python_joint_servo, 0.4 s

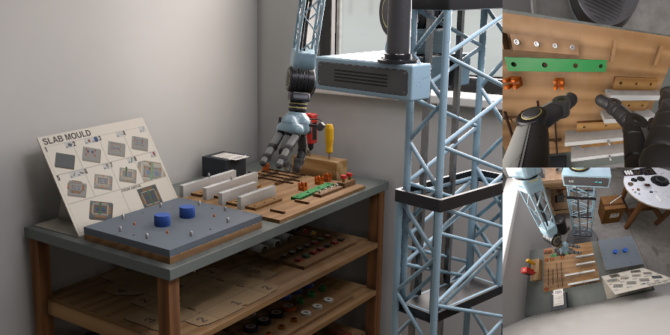R joints 18 60 4 110 16 14 -135, 608 -100 965, -3 15 -99, -24 96 15, 32, tips 0 -28 176, 30 124 158, 0 27 178, -30 124 158. Torso joints 832. Base. Camera -1215 1608 1543, 75 -63 -23, -64 -76 -1
arm.servo_j([0.310, 1.045, 0.074, 1.928, 0.282, 0.247, -2.362])
arm.gripper.move(0.032)
arm.move_thumb(0.000, -0.028, 0.176)
arm.move_index(0.030, 0.124, 0.158)
arm.move_middle(0.000, 0.027, 0.178)
arm.move_ring(-0.030, 0.124, 0.158)
torso.move(0.832)
base.move(0.000, 0.000, 0.000)

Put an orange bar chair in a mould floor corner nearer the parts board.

arm.servo_j([0.400, 1.102, 0.072, 1.842, 0.248, 0.287, -2.378])
arm.gripper.move(0.031)
arm.move_index(0.030, 0.125, 0.157)
arm.move_middle(0.000, 0.026, 0.178)
arm.move_ring(-0.030, 0.125, 0.157)
